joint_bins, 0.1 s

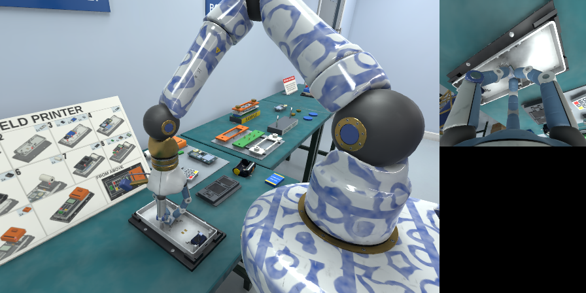R joints 42 52 50 124 111 -40 -45, 433 4 36, 0 1 -100, 23 -97 -1, 11, tips 0 -15 145, 10 6 144, -11 8 144. Torso joints 579. Base. Camera 149 385 469, 33 -83 -45, -93 -38 2

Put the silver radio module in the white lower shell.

128 128 128 128 128 128 128 20 128 127 129 128 128 128 128 128 128 128 128 128 128
